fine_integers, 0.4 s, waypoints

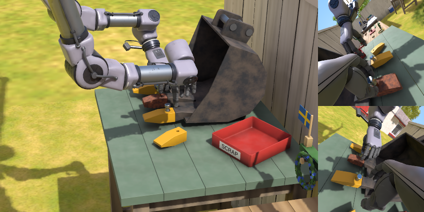R 480 -60 117, 0 0 -100, 59 81 0, 60, tips 15 10 125, 24 84 125, 5 85 125, -14 84 122, -36 85 110. L 499 103 85, 7 -10 -99, 2 99 -10, 28, tips 15 -25 124, 22 -69 125, 5 -68 125, -13 -68 122, -33 -69 110. Base. Camera -293 -1412 879, 41 79 -45, 89 -46 0
47996,-5975,11723,9732,29852,-9,5980,1462,959,12454,2386,8393,12540,500,8485,12513,-1413,8445,12179,-3607,8523,10967,49922,10250,8517,237,30625,-1543,2798,1494,-2532,12431,2240,-6858,12536,500,-6802,12509,-1267,-6832,12188,-3269,-6912,10955,0,0,0

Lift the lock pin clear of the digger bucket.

47967,-5966,11713,9732,29854,-9,6002,1456,916,12455,2349,8402,12537,500,8543,12532,-1454,8495,12177,-3557,8517,10970,49766,10333,8497,237,30632,-1537,1326,1496,-3273,12431,2208,-6011,12538,500,-5947,12513,-1130,-5828,12190,-3093,-5952,10957,0,5,-2
